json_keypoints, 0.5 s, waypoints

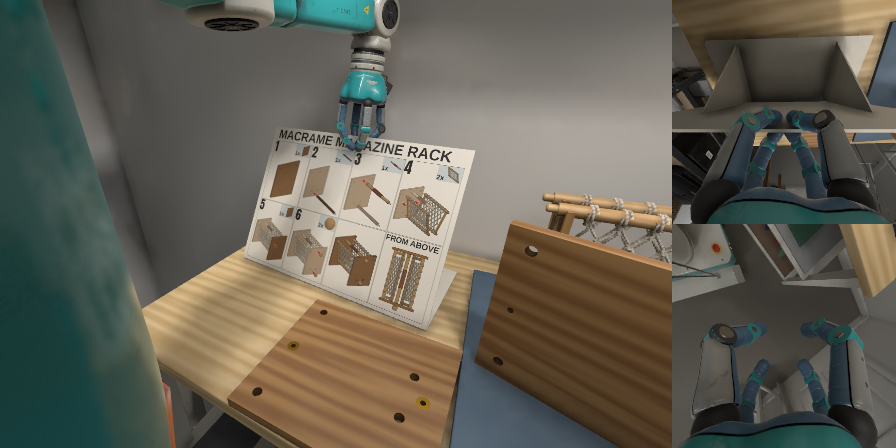R 282 -307 95, 28 2 -96, 50 -86 12, 53, tips 0 -34 123, 33 0 123, 0 33 123, -34 0 123. L 521 567 254, -14 -2 -99, 90 -41 -12, 9, tips 0 13 123, 12 0 124, 0 -9 122, -9 0 122. Base. Head 55 26. Camera 128 76 394, 51 74 -44, 82 -57 0
{"right": {"points": [248.2, -309.9, 210.2, 263.4, -275.9, 90.5, 299.7, -338.5, 99.5], "thumb": [0.0, -33.6, 122.9], "index": [32.7, 0.0, 122.7], "middle": [0.0, 32.7, 122.7], "ring": [-33.8, 0.0, 122.8]}, "left": {"points": [537.7, 570.0, 372.9, 534.3, 561.3, 252.4, 508.1, 573.2, 255.7], "thumb": [0.0, 13.1, 122.7], "index": [12.0, 0.0, 123.9], "middle": [0.0, -9.3, 121.6], "ring": [-9.0, 0.0, 121.5]}, "base": [0.0, 0.0, 0.000], "head": [0.962, 0.455]}

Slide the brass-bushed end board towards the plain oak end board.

{"right": {"points": [248.5, -310.0, 210.1, 266.2, -280.3, 91.0, 297.5, -334.3, 98.8], "thumb": [0.0, -28.6, 123.5], "index": [28.4, 0.0, 123.2], "middle": [0.0, 28.4, 123.2], "ring": [-28.2, 0.0, 123.2]}, "left": {"points": [536.4, 569.7, 371.0, 554.0, 552.3, 248.1, 488.3, 582.0, 255.9], "thumb": [0.0, 36.4, 122.3], "index": [38.8, 0.0, 120.9], "middle": [0.0, -30.1, 122.5], "ring": [-29.9, 0.0, 122.5]}, "base": [0.0, 0.0, -0.001]}
